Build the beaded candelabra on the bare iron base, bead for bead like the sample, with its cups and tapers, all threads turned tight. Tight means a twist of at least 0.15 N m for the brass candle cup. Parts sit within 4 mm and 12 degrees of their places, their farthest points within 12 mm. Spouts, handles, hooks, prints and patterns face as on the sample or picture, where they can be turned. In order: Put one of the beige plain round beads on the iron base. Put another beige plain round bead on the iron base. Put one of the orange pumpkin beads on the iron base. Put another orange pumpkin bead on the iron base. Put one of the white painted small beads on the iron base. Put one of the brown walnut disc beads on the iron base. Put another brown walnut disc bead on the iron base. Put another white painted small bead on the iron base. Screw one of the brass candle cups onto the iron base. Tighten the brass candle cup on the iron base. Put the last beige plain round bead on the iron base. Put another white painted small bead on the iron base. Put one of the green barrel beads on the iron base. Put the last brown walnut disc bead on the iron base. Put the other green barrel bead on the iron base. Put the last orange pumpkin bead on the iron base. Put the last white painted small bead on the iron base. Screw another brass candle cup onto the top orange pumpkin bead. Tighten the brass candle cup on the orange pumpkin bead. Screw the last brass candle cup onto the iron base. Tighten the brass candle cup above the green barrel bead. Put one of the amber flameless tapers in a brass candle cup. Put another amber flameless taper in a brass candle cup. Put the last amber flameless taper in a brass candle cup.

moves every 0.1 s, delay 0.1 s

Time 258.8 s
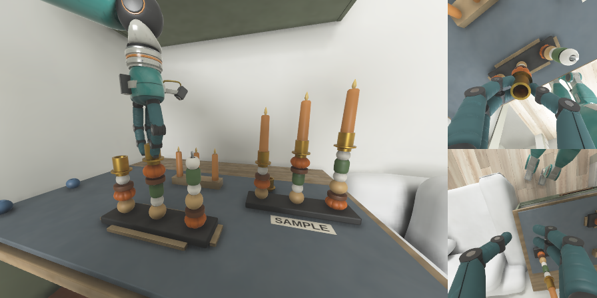C511 R562487267500600500409500541034t500474646i512525647m488525647e600433203 L460513326499600501551501414019t500518645i512480646m488483646e391435305 E546511

L501499500499554500500e497505502
L501499501499554499500
L501499501499554499500
L501499501499554500500
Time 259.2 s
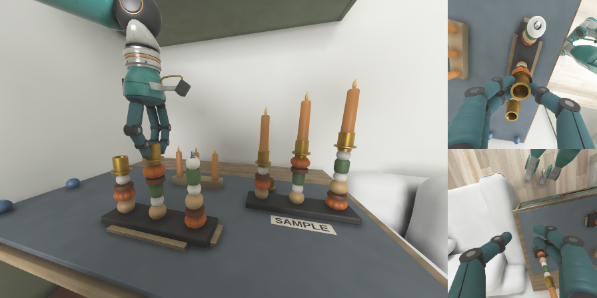C511 R562487267500600500409500541034t500474646i512525647m488525647e600433203 L460513326500600500474500403019t500518645i512480646m488483646e391437305 E546511

L501499501499554500500
L501499500499549499500
L502499500499541499500
L502499500500527500500
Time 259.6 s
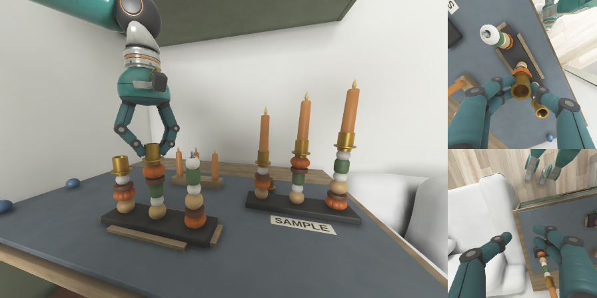C511 R562487267500600499409500541034t500474646i512525647m488525647e600433203 L459513327500600500416500446019t500518645i512480646m488483646e390437305 E546511

L502498499500512500500
hold
L501499499
L500500499500500500500
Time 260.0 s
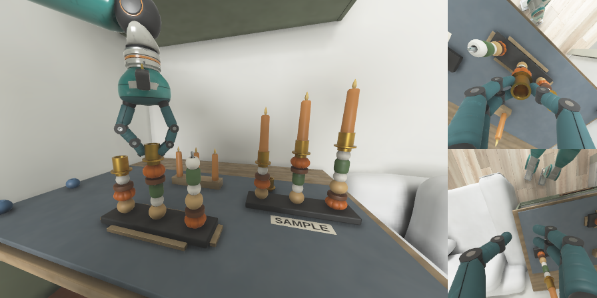C511 R562487267500600499409500541034t500474646i512525647m488525647e600433203 L459513327500600500408500462019t500518645i512480646m488483646e390437305 E546511

hold
hold
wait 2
L500500500500500500500
hold
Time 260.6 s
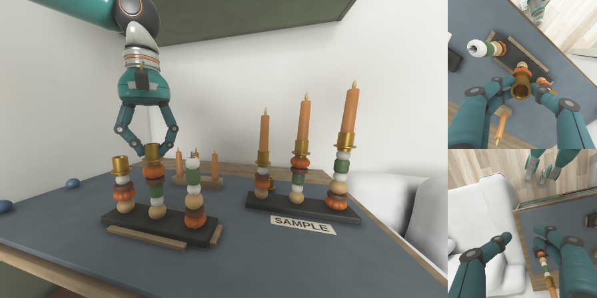C511 R562487267500600499409500541034t500474646i512525647m488525647e600433203 L459513327500600500407500462019t500518645i512480646m488483646e390437305 E546511

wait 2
Lt500479491i500518493m500516494
L501499499t500495498i500505499m500504499
L502499499499499501500t500501500i500499500m500499500
Lt500502500i500498500m500498500
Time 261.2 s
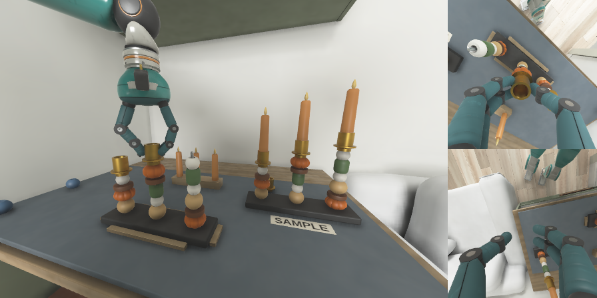C511 R562487267500600499409500541034t500474646i512525647m488525647e600433203 L459513327500600500407500462021t500520645i512480646m488482646e390437306 E546511

Lt500502500i500496500m500497500
Lt500503500i500496500m500496500
Li500497500
Li500499500
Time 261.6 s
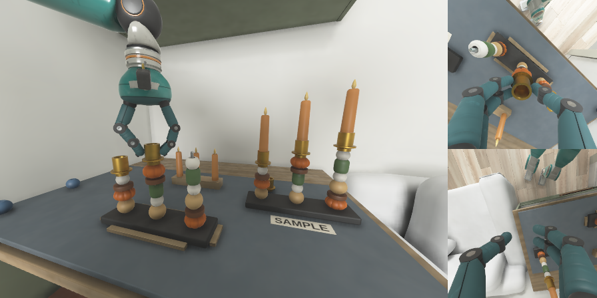C511 R562487267500600500409500541034t500474646i512525647m488525647e600433203 L460513327500600500408500462029t500523645i512476646m488479646e390437306 E546511

Lt500501500m500497500
Lt500501500
L500500500500496500500t500502500
L500500500500483500500
L500500499500469500500
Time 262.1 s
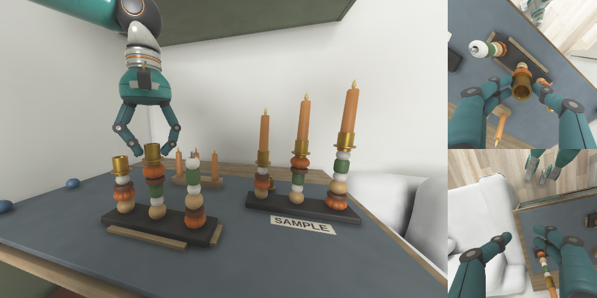C511 R562487267500600500409500541034t500474646i512525647m488525647e600433203 L460513327500600499410500457033t500525646i512475646m488476647e390437306 E546511

L500500499500457500500
L500500499500450500500
L500500499500447501500
L500500499500446501500
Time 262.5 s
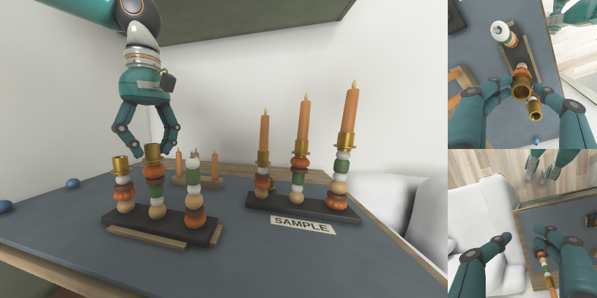C511 R562487267500600500409500541034t500474646i512525647m488525647e600433203 L460513326500600500455500411034t500526646i512475646m488475647e391435305 E546511

L501500499500446500500e500499499
L501500499500446500500
L501500499500446500500
L501500500500446500500
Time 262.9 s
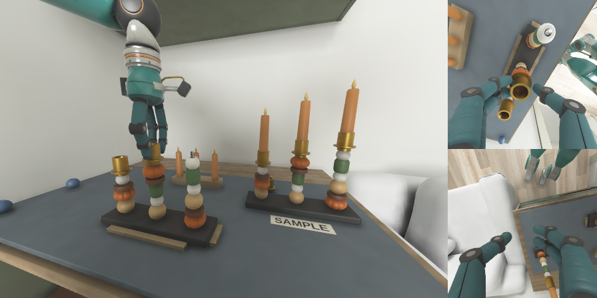C511 R562487267500600499409500541034t500474646i512525647m488525647e600433203 L460513326500600500532499405034t500526646i512475646m488475647e391434305 E546511

L502500500500447500500
L502500500500447500500
L501500501500446501500
L501500501500446501500e502499502
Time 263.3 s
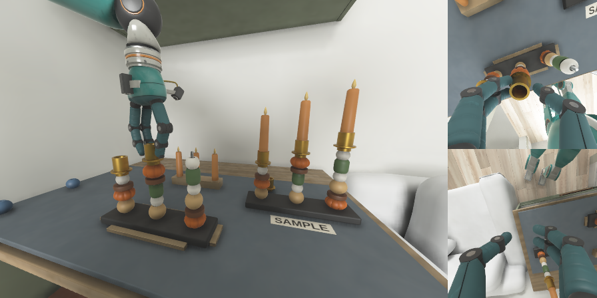C511 R562487267500600499409500541034t500474646i512525647m488525647e600433203 L461513326501600500590499456034t500526646i512475646m488475647e393432304 E546511

L501500501500446500500
L500500501500447500500
L500500501500447500500
L500500502500446500500
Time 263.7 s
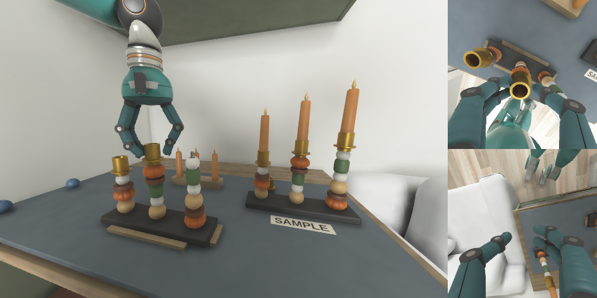C511 R562487267500600500409500541034t500474646i512525647m488525647e600433203 L461513326500600500594500534034t500526646i512475646m488475647e394431304 E546511

L500500502500446500500e502496499
L500500501500446500500
L500500501500446500500
L499500501500447501500
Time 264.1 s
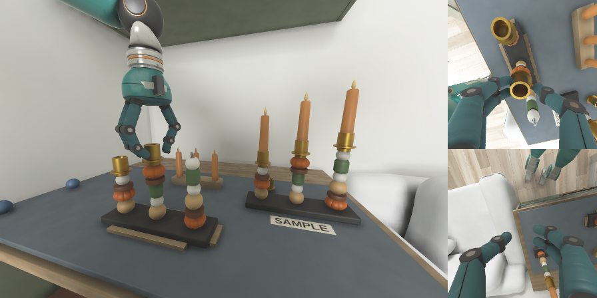C511 R562487267500600500409500541034t500474646i512525647m488525647e600433203 L461513327500600501541499591034t500526646i512475646m488475647e395428303 E546511

L499500501500447501500
L499500500500446500500
L499500500500446500500
L498500500500447500500e506490493
